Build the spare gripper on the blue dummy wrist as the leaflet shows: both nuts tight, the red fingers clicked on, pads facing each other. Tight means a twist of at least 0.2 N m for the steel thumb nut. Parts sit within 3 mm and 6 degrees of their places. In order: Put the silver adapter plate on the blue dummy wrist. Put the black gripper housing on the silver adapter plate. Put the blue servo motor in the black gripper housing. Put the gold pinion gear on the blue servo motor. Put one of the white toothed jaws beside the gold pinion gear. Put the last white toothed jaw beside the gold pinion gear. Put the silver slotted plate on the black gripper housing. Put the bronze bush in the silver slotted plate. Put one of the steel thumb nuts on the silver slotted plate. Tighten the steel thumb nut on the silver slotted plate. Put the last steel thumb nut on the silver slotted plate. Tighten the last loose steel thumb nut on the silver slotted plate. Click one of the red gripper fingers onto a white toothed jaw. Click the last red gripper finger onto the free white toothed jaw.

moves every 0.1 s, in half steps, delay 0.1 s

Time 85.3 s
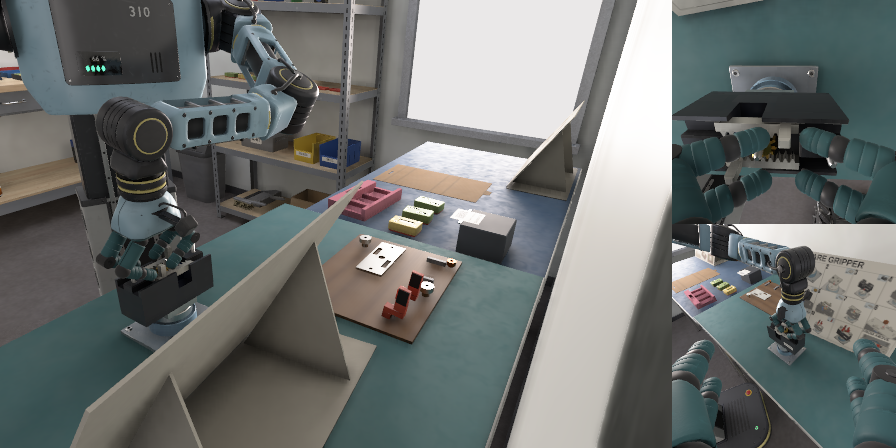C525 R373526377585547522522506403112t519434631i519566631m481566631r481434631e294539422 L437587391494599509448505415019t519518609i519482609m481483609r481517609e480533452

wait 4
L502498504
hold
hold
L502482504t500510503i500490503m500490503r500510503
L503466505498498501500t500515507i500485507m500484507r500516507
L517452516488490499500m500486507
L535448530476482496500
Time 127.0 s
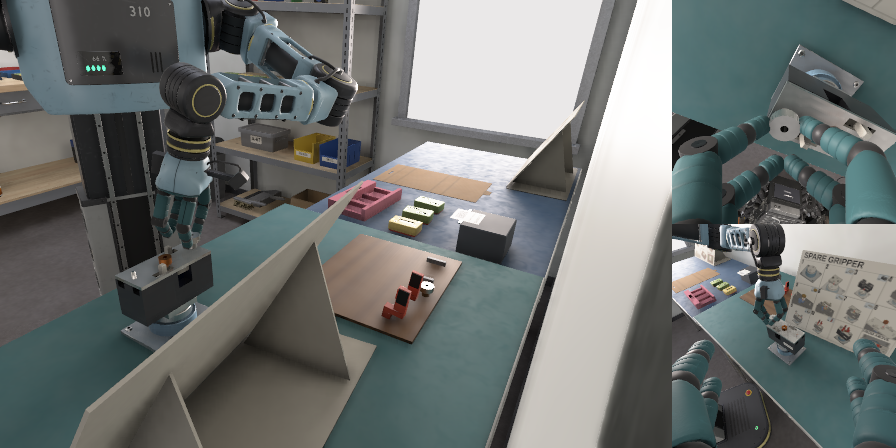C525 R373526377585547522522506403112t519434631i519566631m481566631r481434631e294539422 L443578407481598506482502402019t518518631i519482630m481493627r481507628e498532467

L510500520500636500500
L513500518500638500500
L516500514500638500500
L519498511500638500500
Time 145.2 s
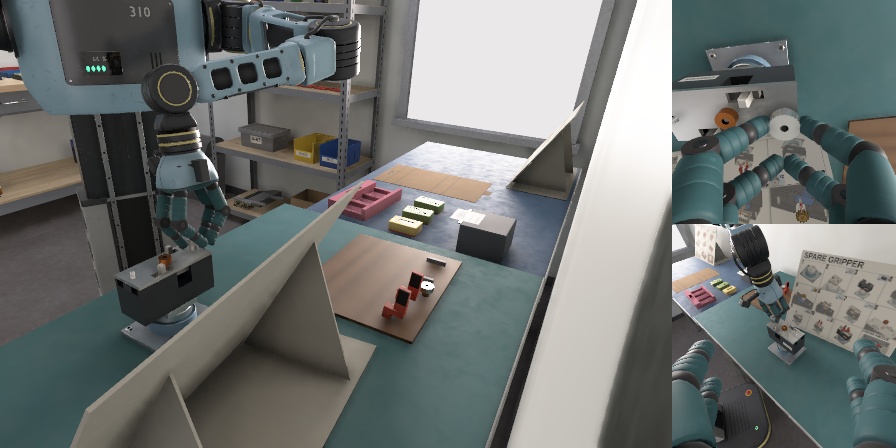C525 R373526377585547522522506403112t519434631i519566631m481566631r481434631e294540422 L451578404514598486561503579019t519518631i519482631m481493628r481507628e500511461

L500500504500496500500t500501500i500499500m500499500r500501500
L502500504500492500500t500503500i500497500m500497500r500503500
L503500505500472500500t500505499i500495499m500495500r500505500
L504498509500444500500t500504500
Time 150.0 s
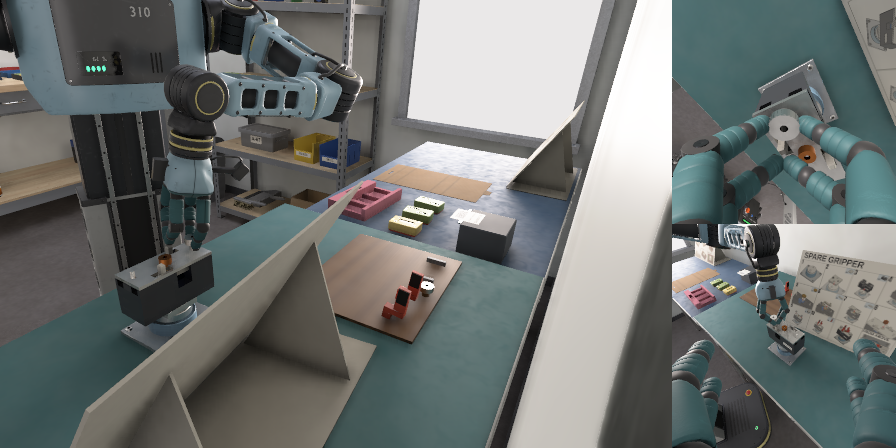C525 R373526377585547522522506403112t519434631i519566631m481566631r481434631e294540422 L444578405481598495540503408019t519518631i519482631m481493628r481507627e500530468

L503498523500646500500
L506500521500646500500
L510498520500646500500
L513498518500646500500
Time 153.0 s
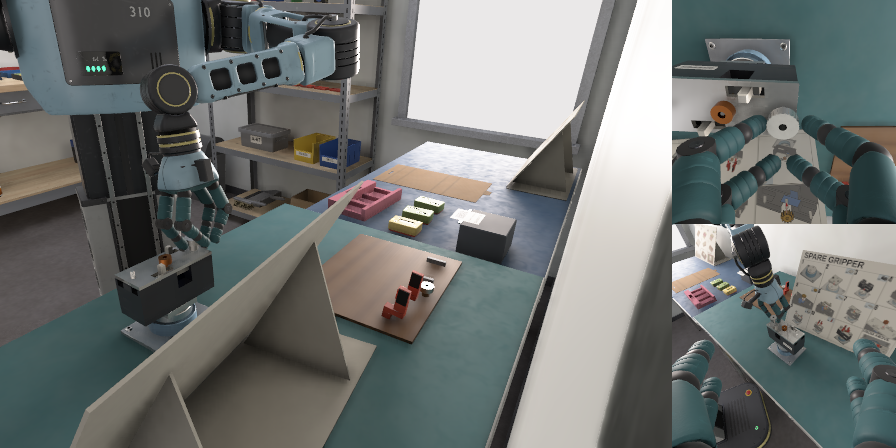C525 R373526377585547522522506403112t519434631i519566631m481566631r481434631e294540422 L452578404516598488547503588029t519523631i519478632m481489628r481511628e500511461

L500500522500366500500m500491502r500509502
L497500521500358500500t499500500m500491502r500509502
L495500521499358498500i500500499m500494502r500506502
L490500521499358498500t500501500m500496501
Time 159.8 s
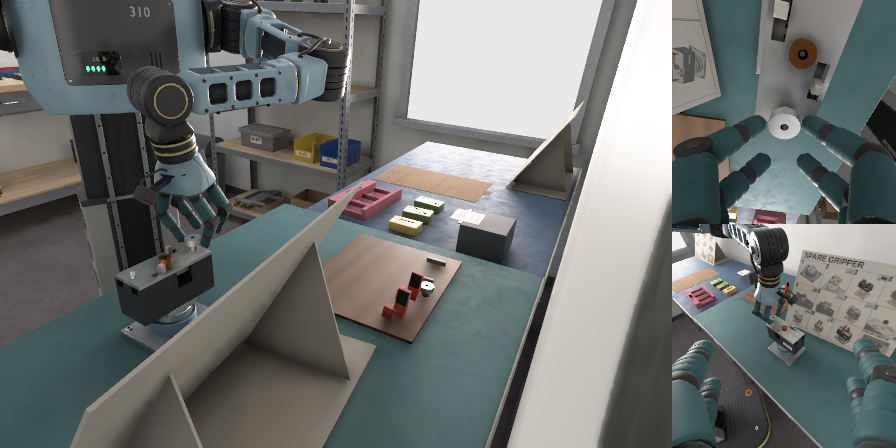C525 R373526377585547522522506403112t519434631i519566631m481566631r481434631e294540422 L449578411510598518407503536029t519523631i519477631m481480630r481520630e495520458

hold
hold
L499500503500488500500t499488500i500512500m500511500r500488500
L496502502500478500500r500488500
Lt500494500i500506500m500506500r500494500
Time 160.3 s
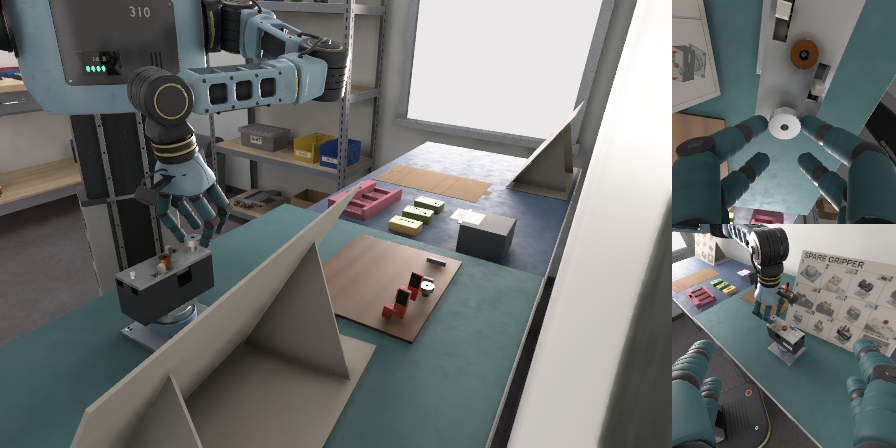C525 R373526377585547522522506403112t519434631i519566631m481566631r481434631e294540422 L449578411509598518405503532021t519518632i519481631m481482631r481518631e495520458

Lt500495496i500511495m500507496r500493496
Lt500485491i500526486m500519489r500481488
L501500502500502500500t500477486i500537476m500530479r500470479
Lt500476487m500525483r500475482
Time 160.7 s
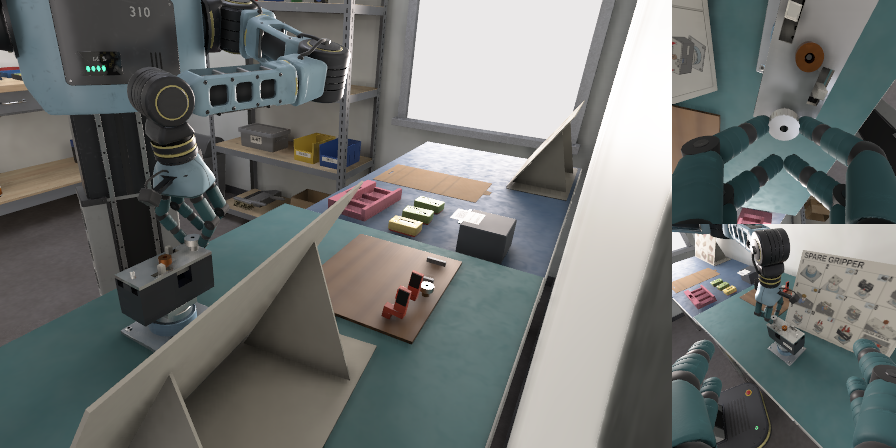C525 R373526377585547522522506403112t519434631i519566631m481566631r481434631e294540422 L449579411508598519404503527018t518518630i519483631m481494627r481505626e495520458

L501498502500504500500t500474487i500537477m500524484r500476484
hold
Li500538476
hold
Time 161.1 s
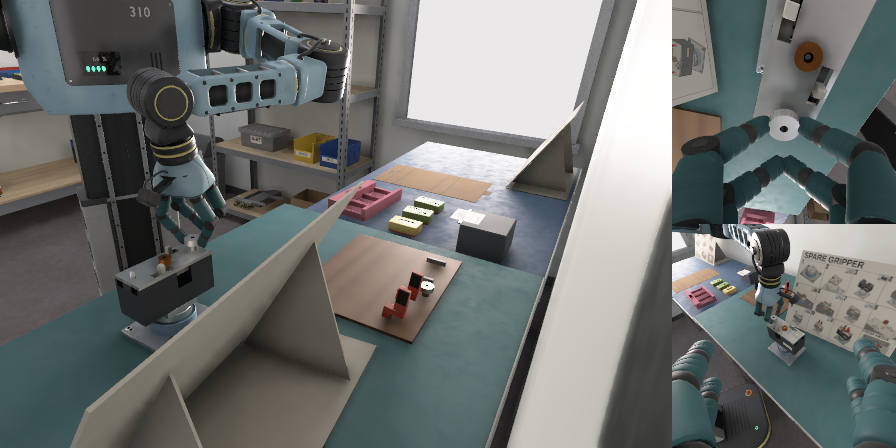C525 R373526377585547522522506403112t519434631i519566631m481566631r481434631e294540422 L449579410508598519404503528017t518517630i519483631m481495626r481505626e495520458

L501498502498502501500
L501498502498508501500
L501498502500516500500
L503498501500520500500
L503498501500526500500
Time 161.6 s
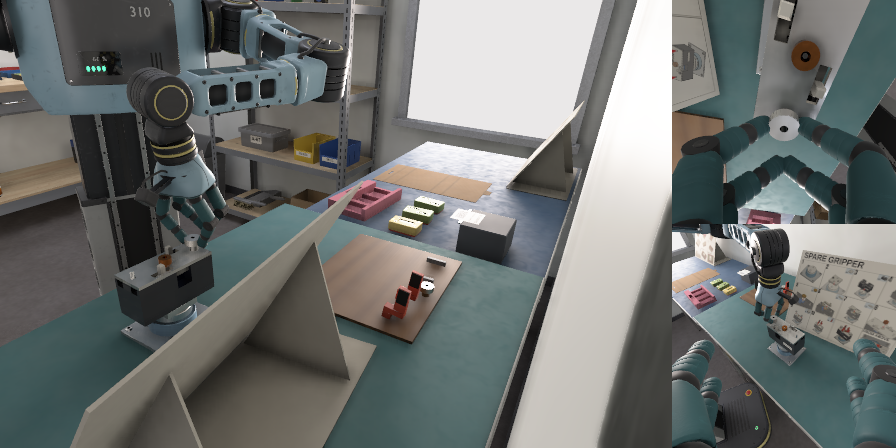C525 R373526377585547522522506403112t519434631i519566631m481566631r481434631e294540422 L449579410510598518406503535017t518517630i519483631m481495626r481505626e495520457

L504498500498542501500
L506498499498560501500
L508498498500572500500
L509498496500576500500
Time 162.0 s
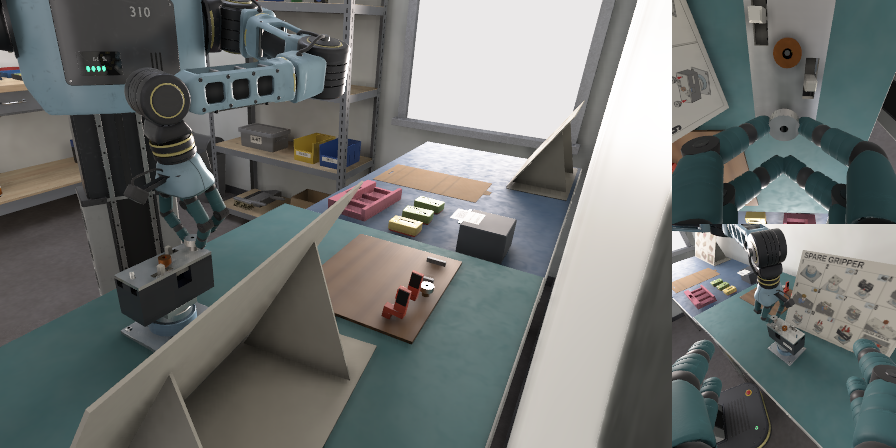C525 R373526377585547522522506403112t519434631i519566631m481566631r481434631e294540422 L450579410514598515418503558017t518517629i519483631m481495626r481505626e495519457

L508498494500578500500
L506498495500576500500
L504498496500568500500
L503498496500556500500
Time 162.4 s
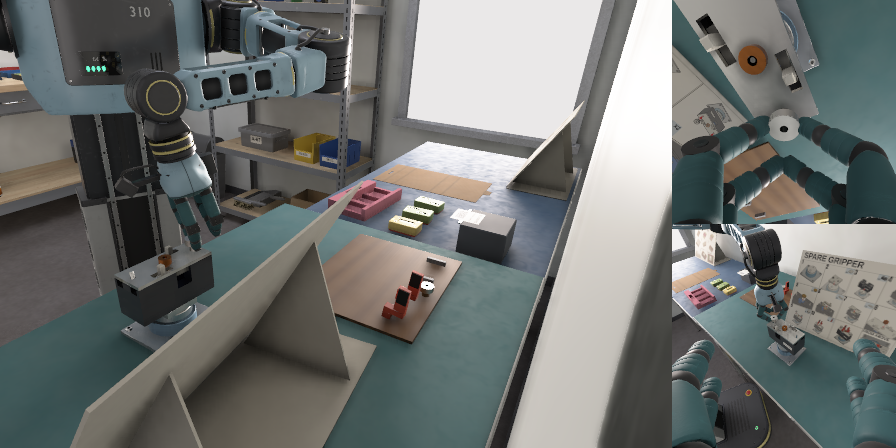C525 R373526377585547522522506403112t519434631i519566631m481566631r481434631e294540422 L452579408519598507452503588017t518517630i519483631m481495626r481505626e496516457

L502498499500536500500
hold
hold
Lt500475489i499538476
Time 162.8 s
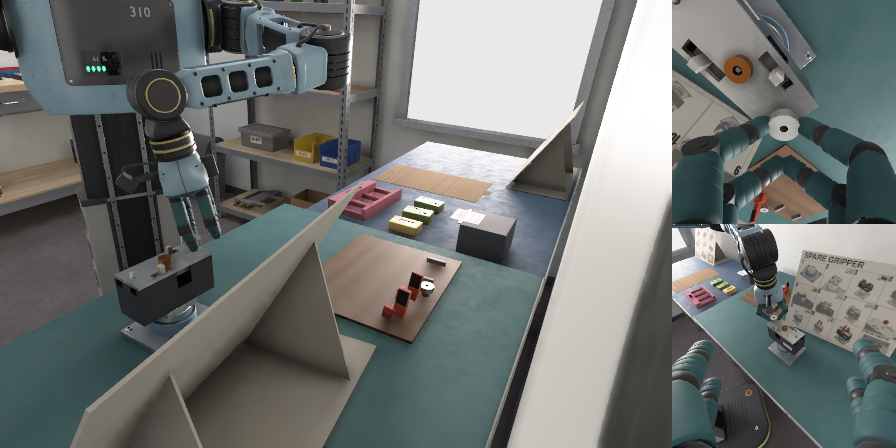C525 R373526377585547522522506403112t519434631i519566631m481566631r481434631e294540422 L452579407520598503471503596017t518517629i519483631m481495626r481505626e496515458

Li499538475
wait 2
L501498502500516500500t500475488i499538475
L500498500500534500500i499538475
L500498496500554500500i499538475
L500498496501564502500i499538475
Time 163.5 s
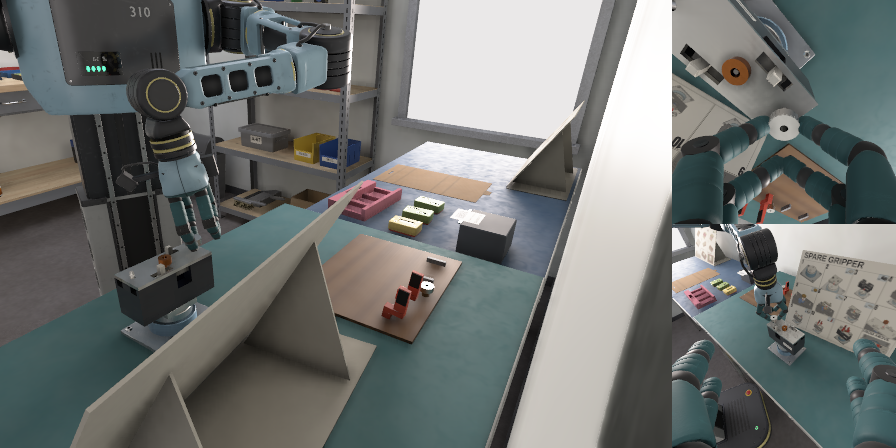C525 R373526377585547522522506403112t519434631i519566631m481566631r481434631e294540422 L452579407521598502479503598018t519517630i519483631m481495626r481505626e496514458

L500498496501564502500i499538475
L498500496500554500500
L499498498498536501500
L498498501
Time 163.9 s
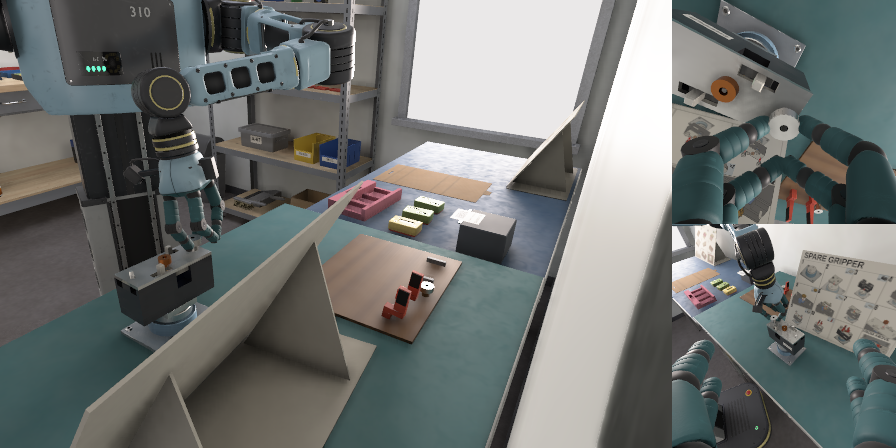C525 R373526377585547522522506403112t519434631i519566631m481566631r481434631e294540422 L452579406520598495514502599018t519517630i519483631m481495626r481505626e498513459

hold
L499498503500502500500
hold
hold
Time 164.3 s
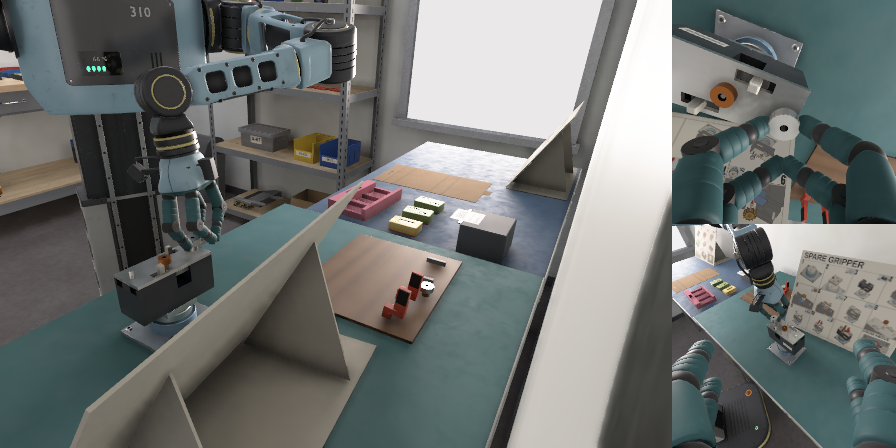C525 R373526377585547522522506403112t519434631i519566631m481566631r481434631e294540422 L452579405519598493521503598018t520517630i519483631m481495626r481505626e498512459

L498498505500490500500
L497500508500480500500
L495500509500474500500
L494498510500474500500
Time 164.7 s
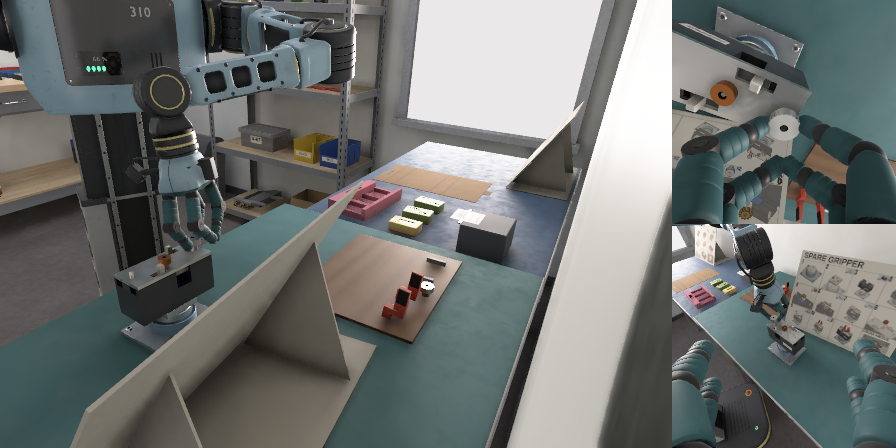C525 R373526377585547522522506403112t519434631i519566631m481566631r481434631e294540422 L452579406519598495514503599018t519517630i519483631m481495626r481505626e498513459

L495498509500482500500
hold
hold
hold
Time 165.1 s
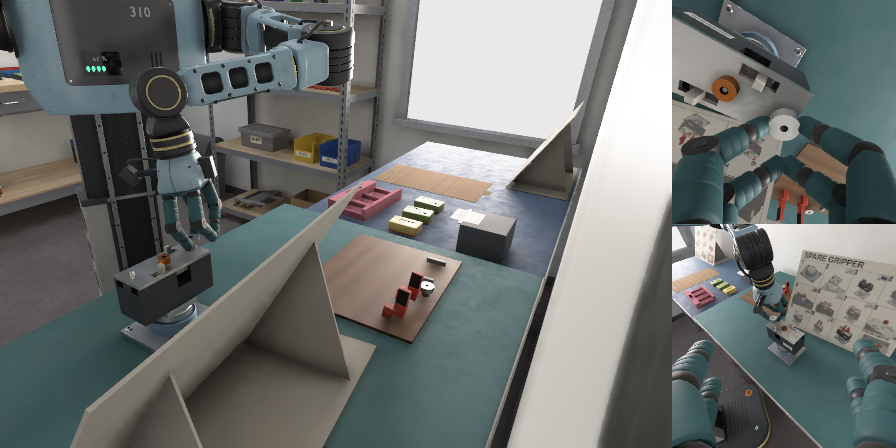C525 R373526377585547522522506403112t519434631i519566631m481566631r481434631e294540422 L451579407520598497504502600017t519517630i519483631m481495626r481505626e497513458

Lt500481492i499531483m500519489r500481489
Lt500493498i500511496m500507497r500493497
Lt500501500i500499500m500499500r500501500
Lt500503500i500497500m500497500r500503500
Lt500505500i500496500m500495500r500505500
Lt500508500i500494499m500488502r500513502
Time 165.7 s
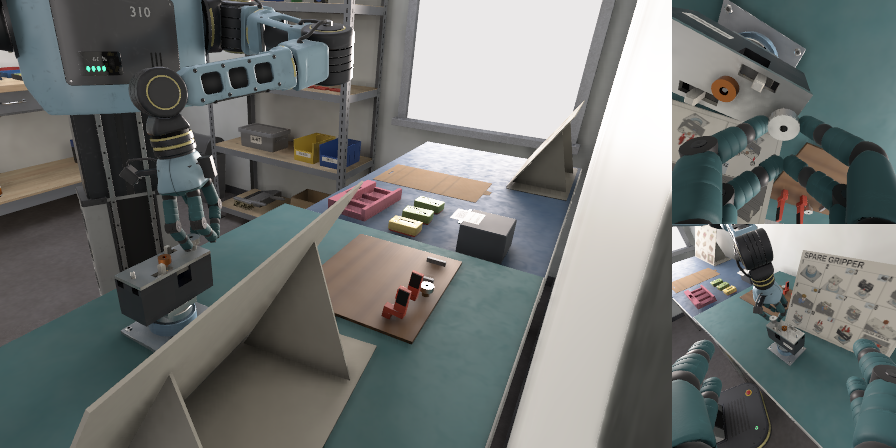C525 R373526377585547522522506403112t519434631i519566631m481566631r481434631e294540422 L451579407520598497504502600022t519519630i519480631m481492627r481507627e497513458

L501500502t500505501i500494500m500487504r500514504
Li500497500m500488503r500513503
Lm500492502r500508502
Lm500495501r500505501
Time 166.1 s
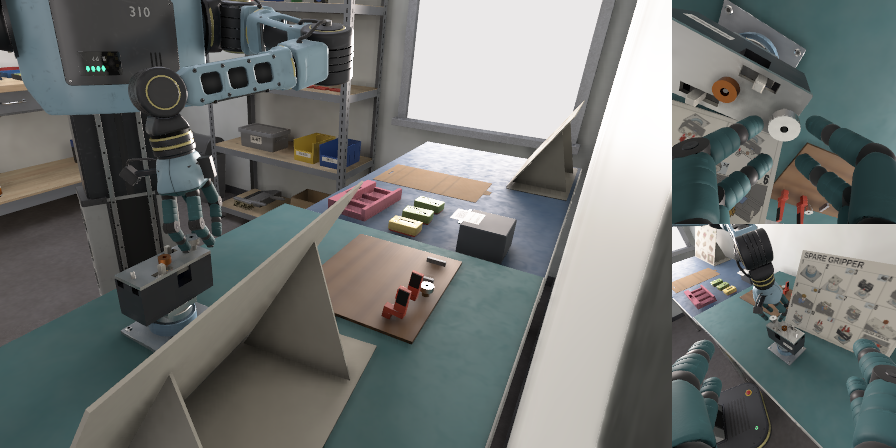C525 R373526377585547522522506403112t519434631i519566631m481566631r481434631e294540422 L451579407520598497504502600034t519526631i519475631m481481630r481520630e497513458

Lm500497501r500503501
hold
hold
L501482502t500501500i500498500m500498500r500502500
L504466504496498502500m500498500r500502500
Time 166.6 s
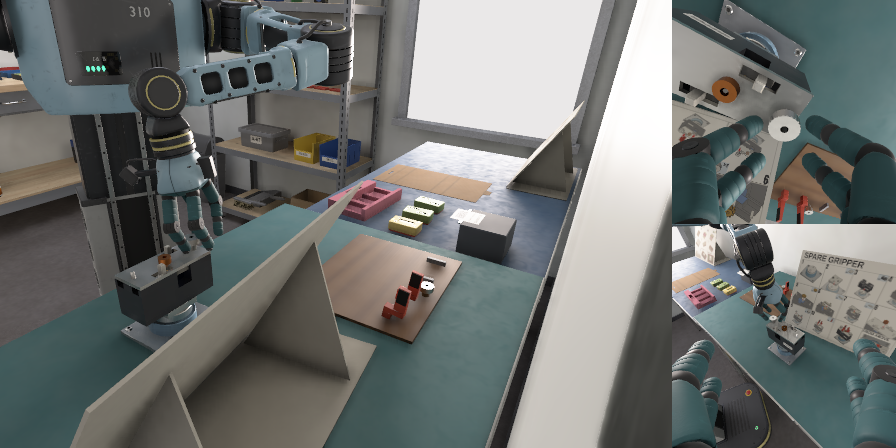C525 R373526377585547522522506403112t519434631i519566631m481566631r481434631e294540422 L451579407520598497504502600034t519525631i519475631m481476631r481524631e497513458

L529460510486492507500
L560468517478484513500e560498575
L594480523472474516500
L621490527475464512500
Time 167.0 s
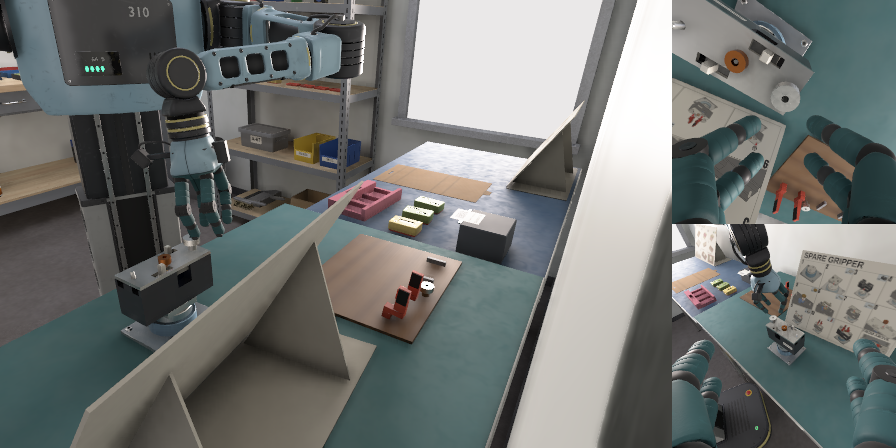C525 R373526377585547522522506403112t519434631i519566631m481566631r481434631e294540422 L457573408515598489498511599037t519526631i519473631m481474631r481526631e502511464

L638496530479458508500
L643502532487454504500
L647504530490452503500
L647508532494452501500
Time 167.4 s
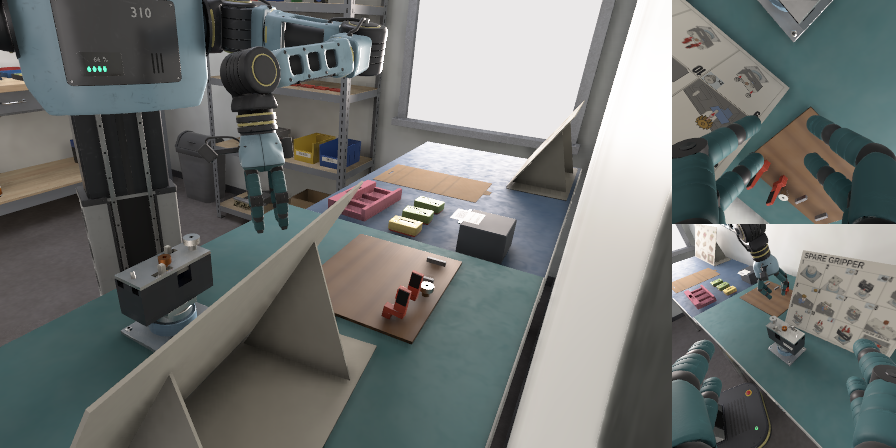C525 R373526377585547522522506403112t519434631i519566631m481566631r481434631e294540422 L481572412514597481473522594037t519526631i519473631m481474631r481526631e513512484

L649512531496452500500
L649516531497452499500
L647520532499452498500
L647526530502452499500
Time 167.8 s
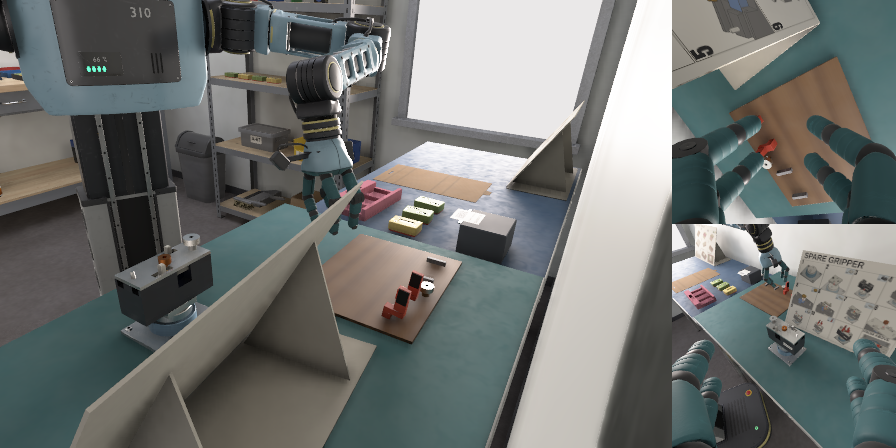C525 R373526377585547522522506403112t519434631i519566631m481566631r481434631e294540422 L506574417518597483447524581037t519526631i519473631m481474631r481526631e516512498

L644532529504452500500
L639538528509454500500
L626544525515458504500
L610550519521462505500
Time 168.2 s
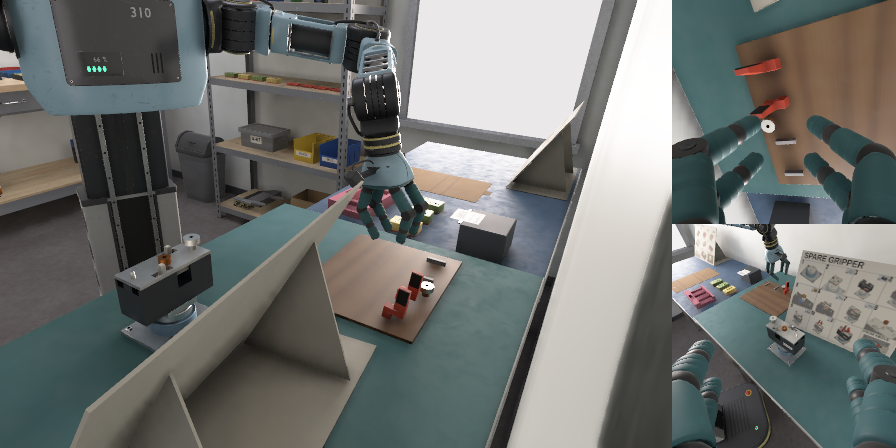C525 R373526377585547522522506403112t519434631i519566631m481566631r481434631e294540422 L532580422520598492426520564037t519526631i519473631m481474631r481526631e516513502

L589554514527470509500
L565558510528476511500
L538554506522484509500
L520546504515492504500
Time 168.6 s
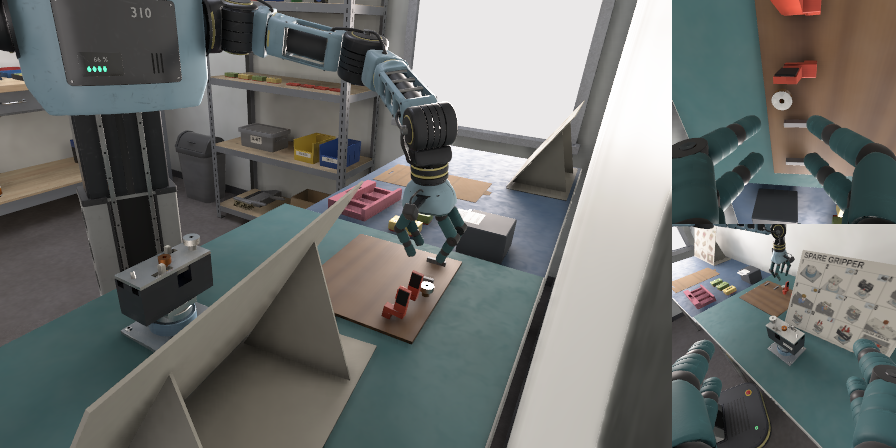C525 R373526377585547522522506403112t519434631i519566631m481566631r481434631e294540422 L547590424514598511414506551037t519526631i519473631m481474631r481526631e514517490

L505530502
hold
L498504501500500500500
L498500501
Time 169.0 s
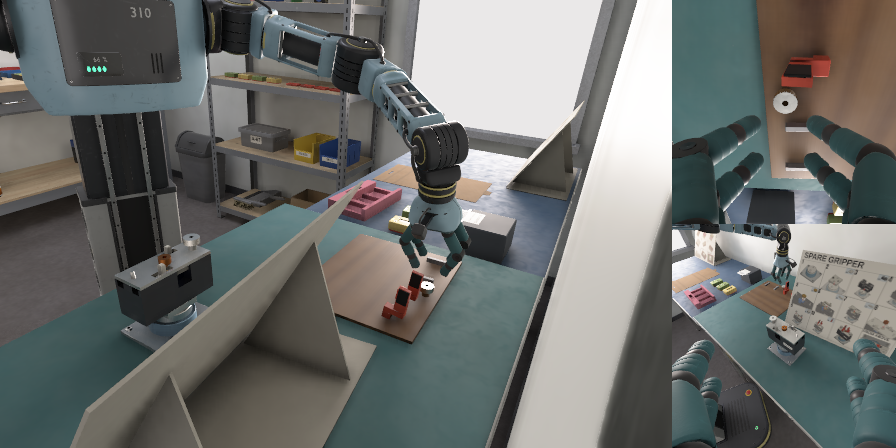C525 R373526377585547522522506403112t519434631i519566631m481566631r481434631e294540422 L548595425512598516413503550037t519526631i519473631m481474631r481526631e511520483

hold
hold
hold
L499516503501496502500
L500532504502494504500
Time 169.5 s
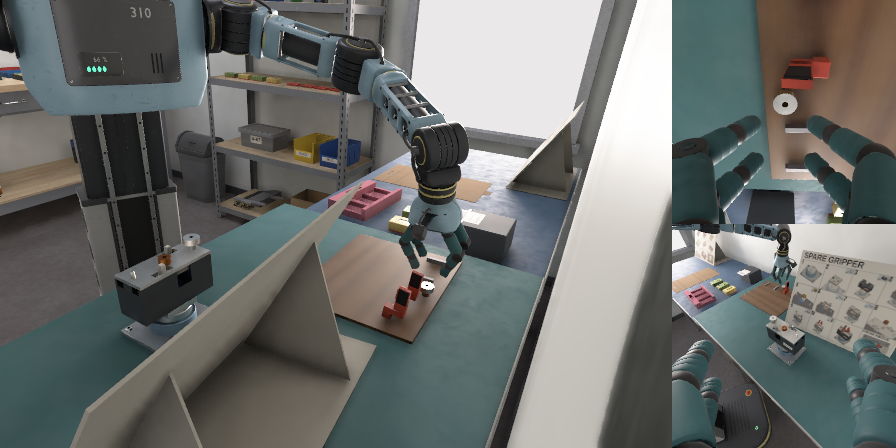C525 R373526377585547522522506403112t519434631i519566631m481566631r481434631e294540422 L548595424512598516413503550037t519526631i519473631m481474631r481526631e511520483

L500542504502494504500
L499542503
L499536503
L497530504
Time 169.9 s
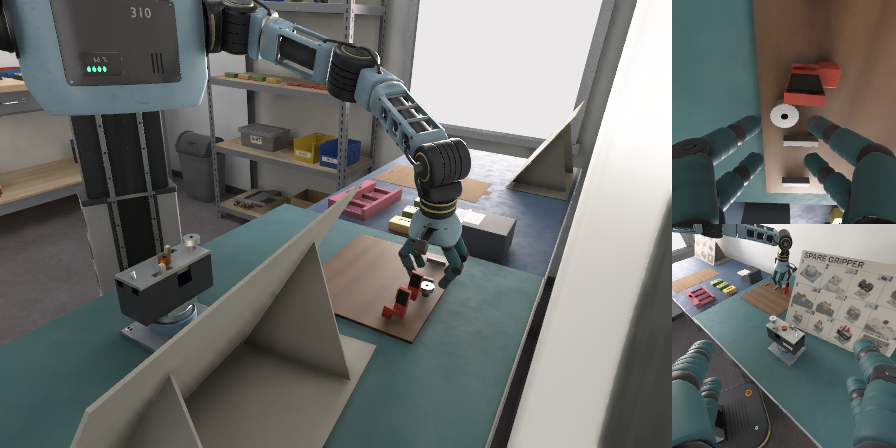C525 R373526377585547522522506403112t519434631i519566631m481566631r481434631e294540422 L548602425509598517412500547037t519526631i519473631m481474631r481526631e509523479

L499518503
hold
hold
hold
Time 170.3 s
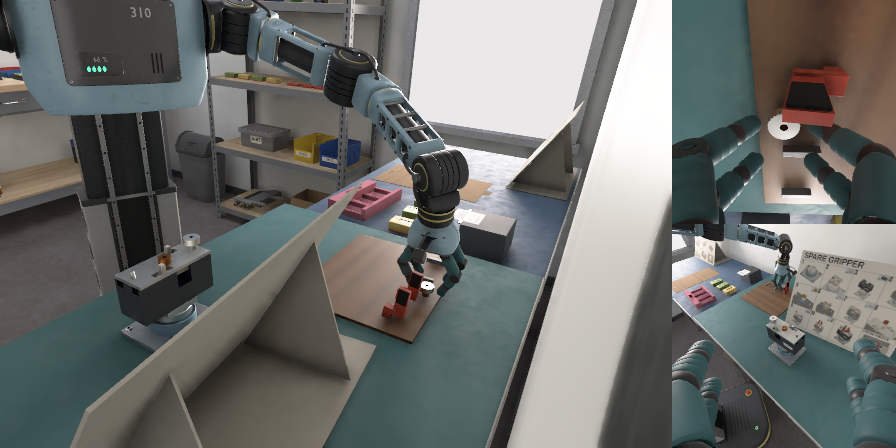C525 R373526377585547522522506403112t519434631i519566631m481566631r481434631e294540422 L548606425510598517412500547037t519526631i519473631m481474631r481526631e508525478

L498500501498500501500t500494500i500505500m500506500r500494500
Lt500488500i500512500m500512500r500488500
hold
Lt500497499i500504499m500504499r500496499
Lt500495497i500508497m500507497r500493497
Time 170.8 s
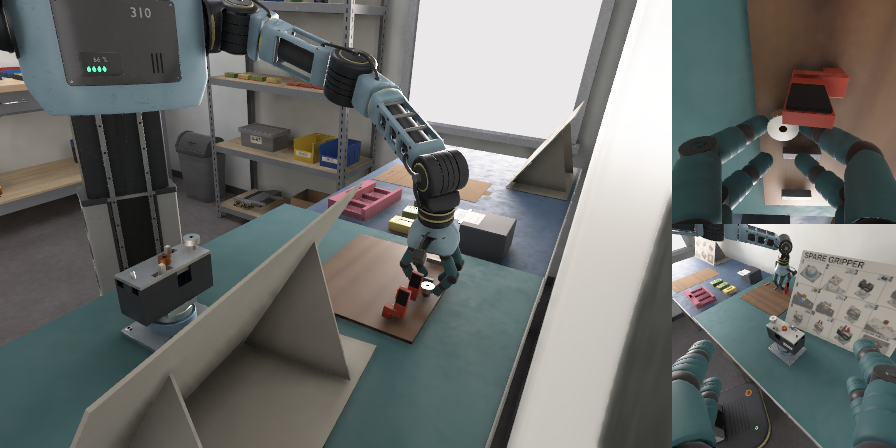C525 R373526377585547522522506403112t519434631i519566631m481566631r481434631e294540422 L548606425509598517412500547021t519518632i519480632m481484631r481516631e508525478

Lt500492496i500513495m500510495r500490495
Lm500510496r500490496
Lt500492498i500513496
hold
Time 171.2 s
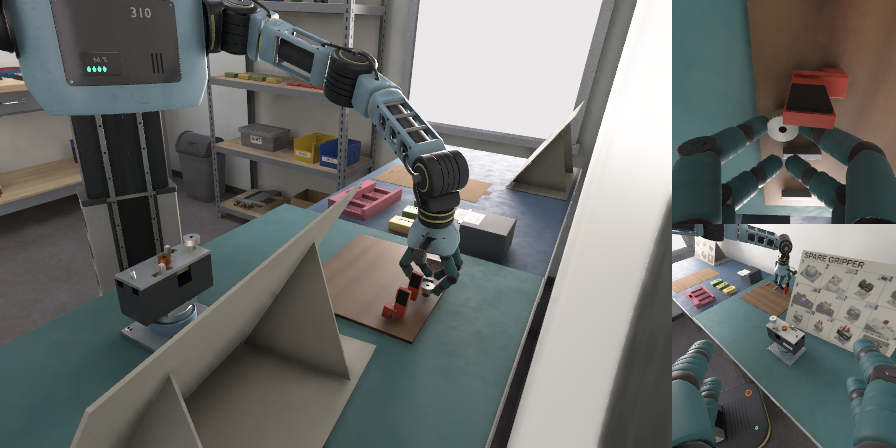C525 R373526377585547522522506403112t519434631i519566631m481566631r481434631e294540422 L548606425509598517412500547020t519517630i519481631m481492627r481508627e508525478

hold
L497498504m500501500r500499500
hold
hold
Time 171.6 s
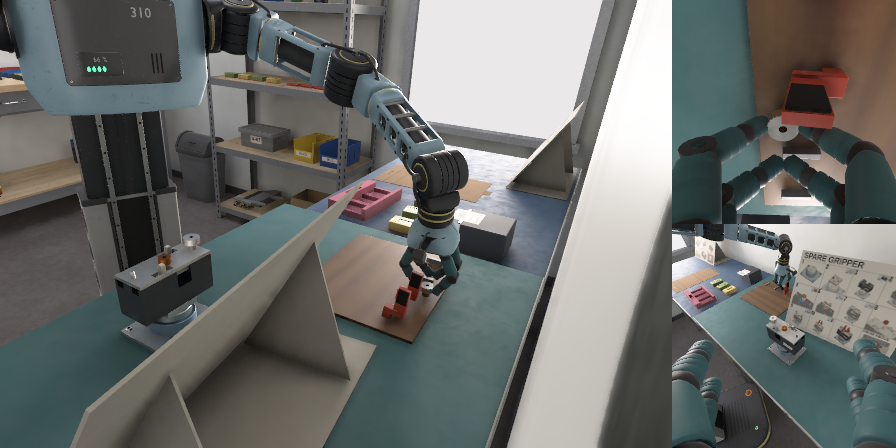C525 R373526377585547522522506403112t519434631i519566631m481566631r481434631e294540422 L548606425509598517412500547020t519517631i519481631m481493627r481507627e508525478

hold
L498480501
L496458502498498501500
L487432502495492498500
L477414503491480495500
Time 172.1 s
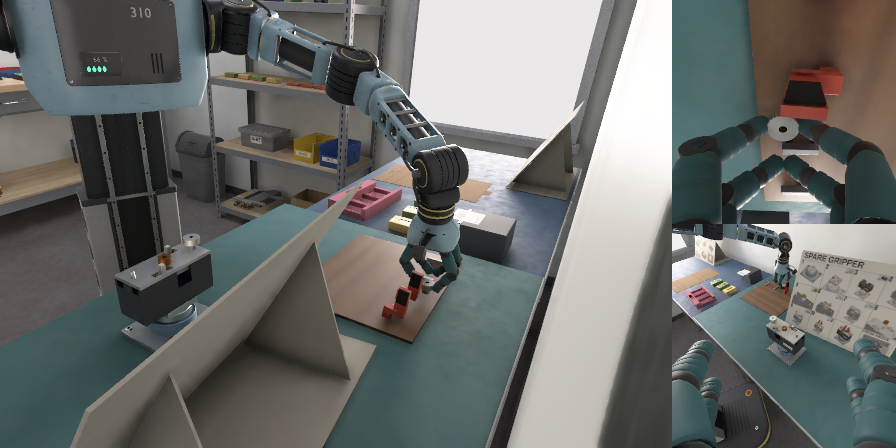C525 R373526377585547522522506403112t519434631i519566631m481566631r481434631e294540422 L548603425509598516412500547020t519517631i519481631m481493627r481507627e509523480

L451404500482460491500
L425398497474438488500e527452578
L405406493470420488500
L395420491468410494500
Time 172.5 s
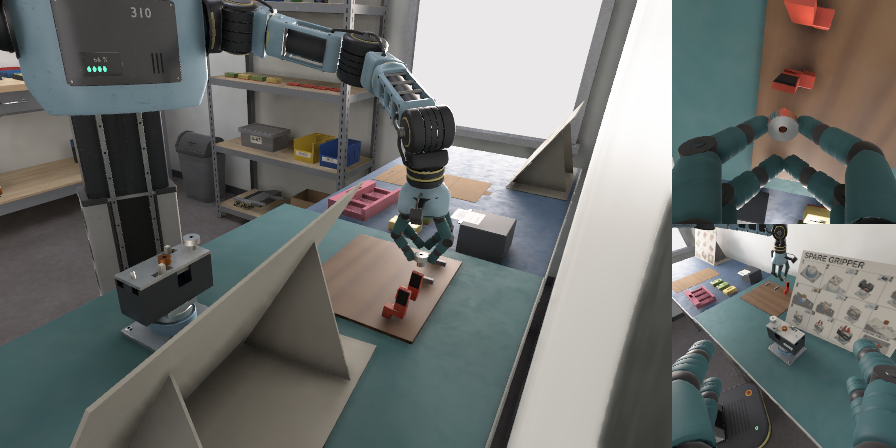C525 R373526377585547522522506403112t519434631i519566631m481566631r481434631e294540422 L541588424512599509404509528020t519517631i519481631m481493627r481507627e514516491

L391436487470406497500
L390448485472404503500
L390456481474402506500
L391462478475402508500
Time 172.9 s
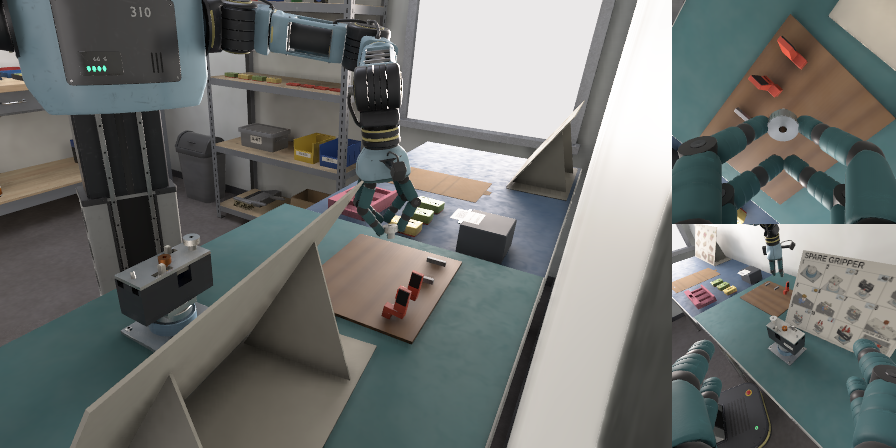C525 R373526377585547522522506403112t519434631i519566631m481566631r481434631e294540422 L523575422514599497405513472020t519517631i519481631m481493627r481507627e516512499

L392468475477402512500
L393472473478402513500
L395476472480404514500
L397478468481404516500e491502451
